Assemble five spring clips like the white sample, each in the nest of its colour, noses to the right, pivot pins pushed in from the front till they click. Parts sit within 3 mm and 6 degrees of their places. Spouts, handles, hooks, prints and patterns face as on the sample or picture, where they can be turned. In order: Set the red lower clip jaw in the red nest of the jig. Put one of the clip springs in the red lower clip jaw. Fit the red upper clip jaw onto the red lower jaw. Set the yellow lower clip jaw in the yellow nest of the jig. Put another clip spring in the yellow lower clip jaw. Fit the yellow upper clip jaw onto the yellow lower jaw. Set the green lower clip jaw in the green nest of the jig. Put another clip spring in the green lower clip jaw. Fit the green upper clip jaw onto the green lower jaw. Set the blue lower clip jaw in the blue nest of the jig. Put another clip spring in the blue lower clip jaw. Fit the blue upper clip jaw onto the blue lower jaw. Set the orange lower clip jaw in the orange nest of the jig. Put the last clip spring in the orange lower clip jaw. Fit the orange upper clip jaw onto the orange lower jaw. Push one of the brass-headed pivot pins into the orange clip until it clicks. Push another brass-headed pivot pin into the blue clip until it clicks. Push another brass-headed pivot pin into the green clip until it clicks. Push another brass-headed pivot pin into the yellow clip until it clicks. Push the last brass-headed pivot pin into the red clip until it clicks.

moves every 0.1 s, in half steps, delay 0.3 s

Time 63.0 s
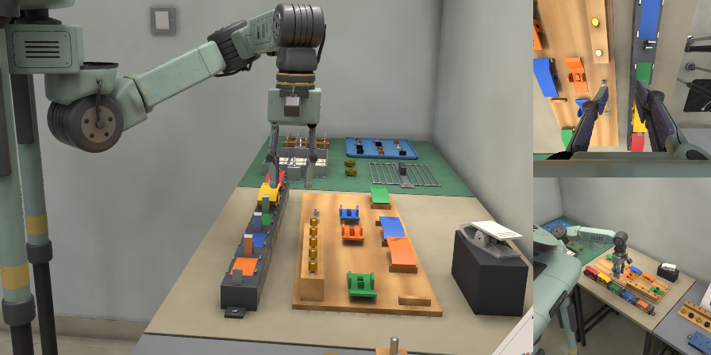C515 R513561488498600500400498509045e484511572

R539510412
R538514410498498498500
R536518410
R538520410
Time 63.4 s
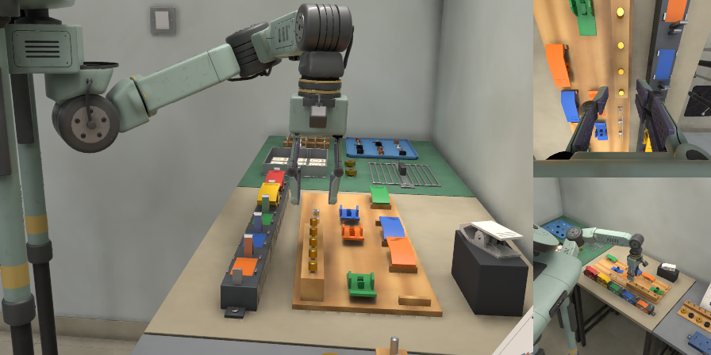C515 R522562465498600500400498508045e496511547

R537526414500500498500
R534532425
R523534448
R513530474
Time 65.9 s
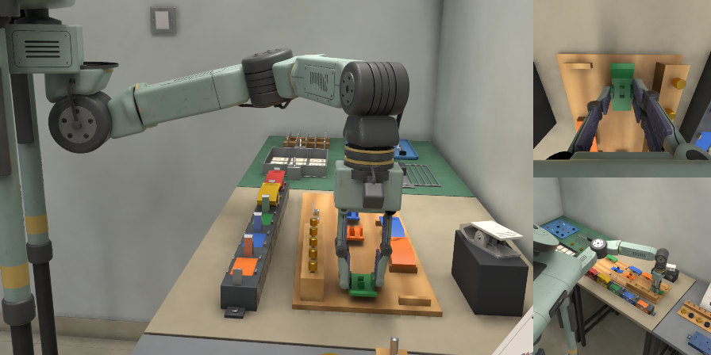C515 R535580435499600499400499506034e503522520

hold
R498486500
R497468504
R485448522
R469436542500502500500
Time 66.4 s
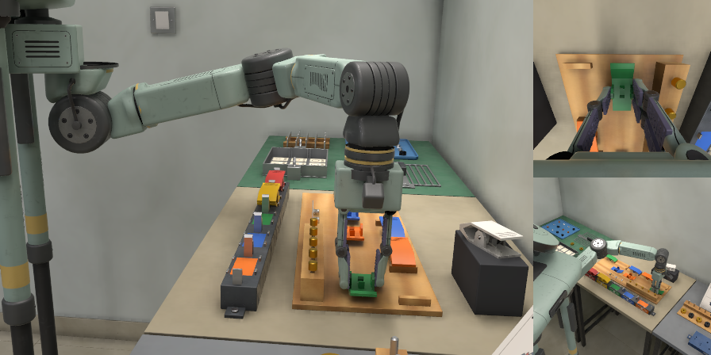C515 R535579435499600499400499506034e502521520

R458440562
R451452573
R448464578
R444472580501502504500
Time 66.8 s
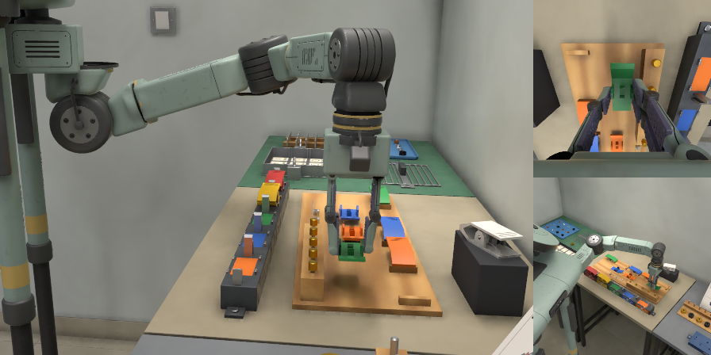C515 R529567444500600499400500507034e500514530

R443478584
R443484584
R442490582502502502500
R443496584
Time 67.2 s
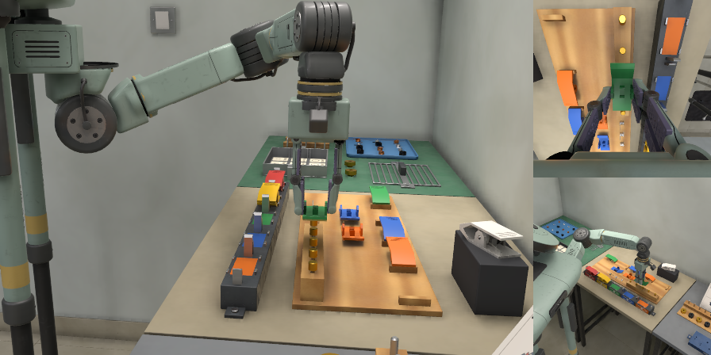C515 R517560461500600499400500508034e495509549

R446506582
R450516575
R464524551
R481526527
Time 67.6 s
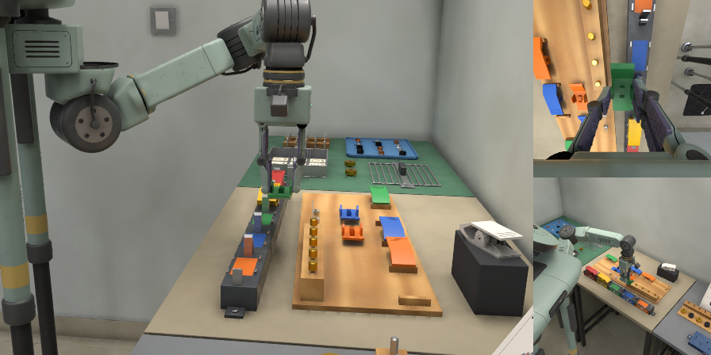C515 R505559479500600499400500509034e486509568

R493516509
R498506502
hold
hold
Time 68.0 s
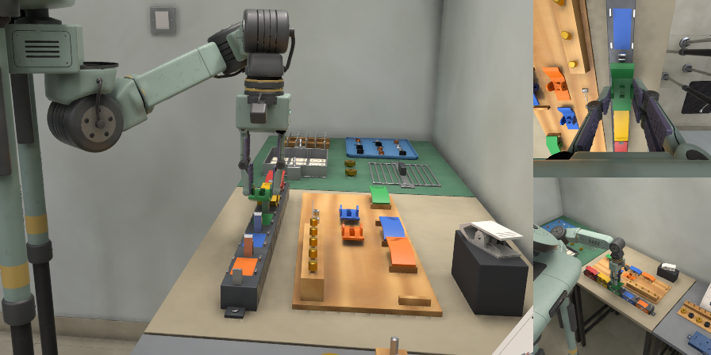C515 R499564487499600500400499509034e482511575

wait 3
R500516502
R500532502
R500536502
R500530500
R500520500
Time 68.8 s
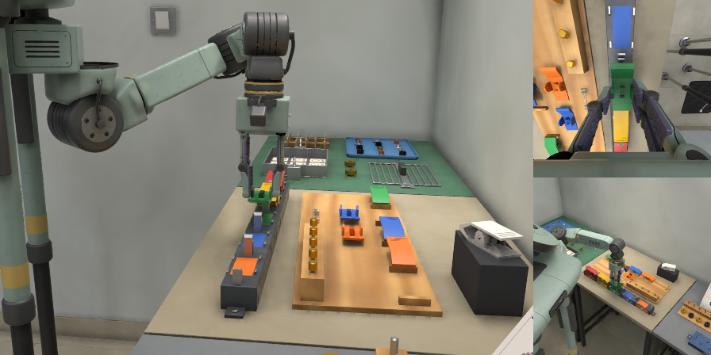C515 R499565487499600500400499509034e482512575

R500512500
R500506500
R502502500
R504500499
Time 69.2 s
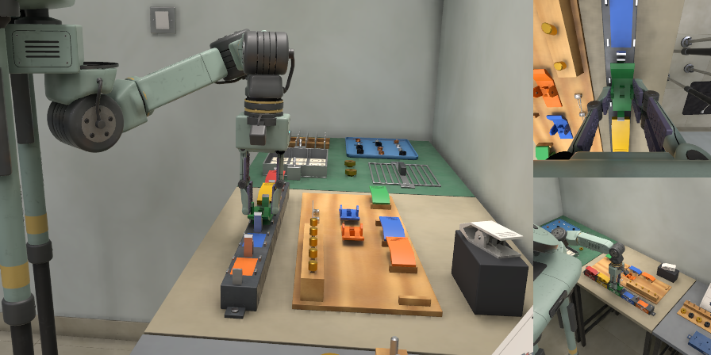C515 R499572487499600500400499509034e483515576

R506500499
R504506499
R502510500
hold
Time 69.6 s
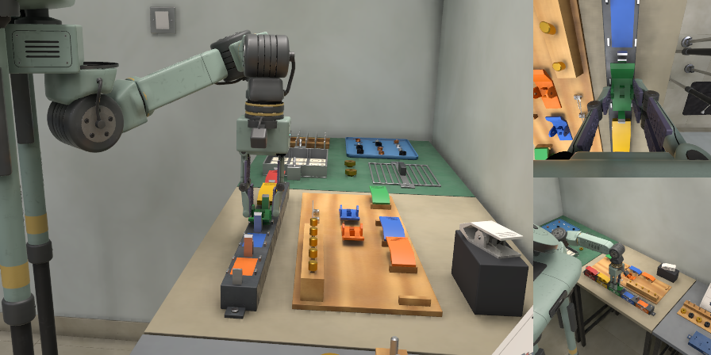C515 R500572487499600500400499509034e483515576

hold
R500504500500500500510
hold
hold
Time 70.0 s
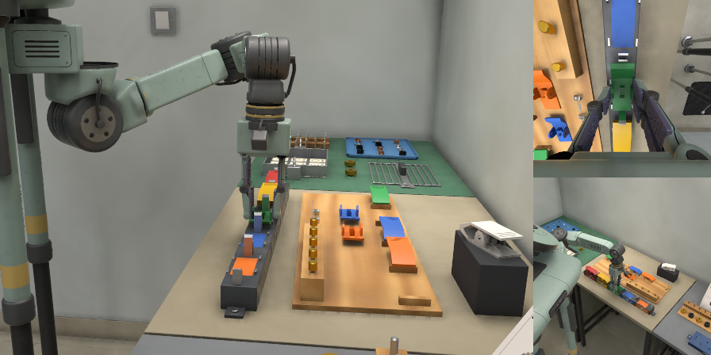C515 R500573487499600500400499509034e483515576

hold
hold
hold
hold
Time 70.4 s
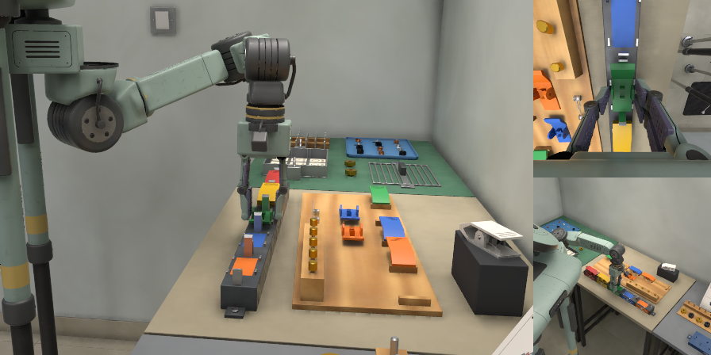C515 R500574487499600500400499509044e483516576

hold
R502486500
R502470500
R500456502
R503454508498500500470
R520466530490500501500
